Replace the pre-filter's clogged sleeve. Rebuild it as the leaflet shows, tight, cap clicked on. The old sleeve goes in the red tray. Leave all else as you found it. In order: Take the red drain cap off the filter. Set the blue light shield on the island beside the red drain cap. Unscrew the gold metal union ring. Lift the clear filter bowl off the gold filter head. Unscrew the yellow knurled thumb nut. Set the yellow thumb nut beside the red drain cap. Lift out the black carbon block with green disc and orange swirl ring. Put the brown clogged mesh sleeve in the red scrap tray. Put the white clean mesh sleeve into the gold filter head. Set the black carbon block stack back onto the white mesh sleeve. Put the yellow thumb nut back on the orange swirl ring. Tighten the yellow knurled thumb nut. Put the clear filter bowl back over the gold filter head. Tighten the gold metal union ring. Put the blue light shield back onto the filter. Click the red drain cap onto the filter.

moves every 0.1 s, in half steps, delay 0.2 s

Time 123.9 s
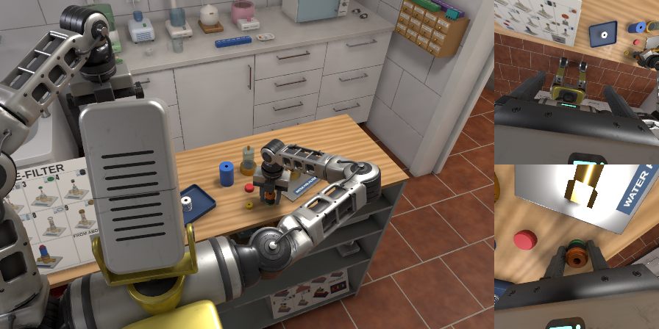C543 R519732451500600500597500476037e568657402 L429619403500600500594500535110e400593344

hold
R500492500
R500480500
R500458500
R500434500
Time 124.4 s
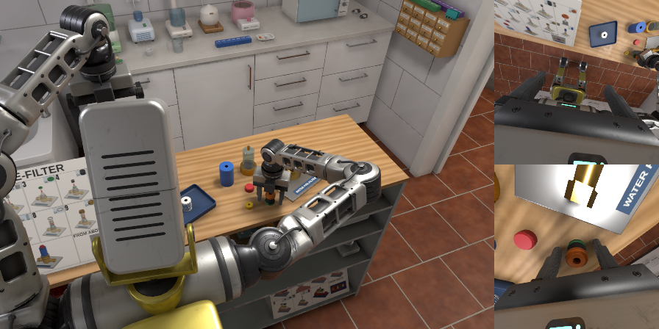C543 R519731451500600500597500476060e568657402 L429619403500600500594500535110e400593344

R501420504502500499500
R505416511506498498500e506482490
R513418519515494496497e507484488
R523424531528490495500e513492480
R533434545540486493500
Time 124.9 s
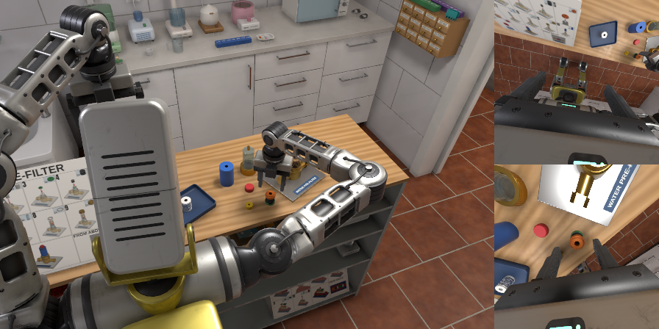C543 R519713453500600503597500477060e569654399 L429619403500600500594500535110e400593344

R541446561550484493500
R548456570558482493500
R548466572561480496500
R545478567558480499500
R541494559552482501500
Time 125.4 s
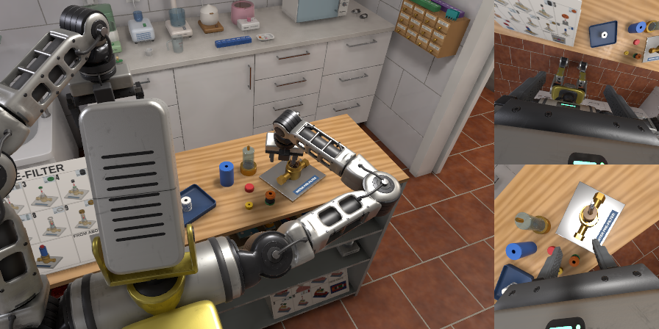C543 R529696466504591542600500490057e575658390 L429619403500600500594500535110e400593344

R531512547544486501500
R521530532529490500500
R513538517516494500500
R506538507
R502528501502500501500
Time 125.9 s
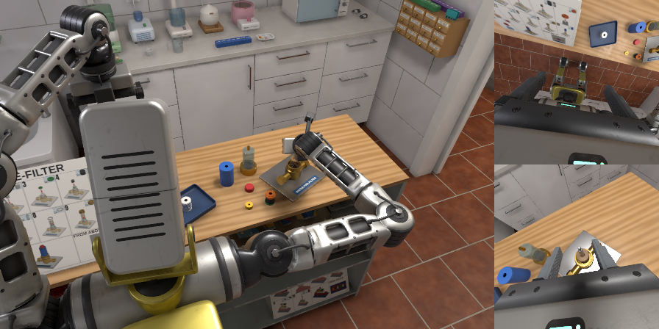C543 R539696480496564577600500506057e581667378 L429619403500600500594500535110e400593344

R500512500
hold
hold
hold
hold
R500516500
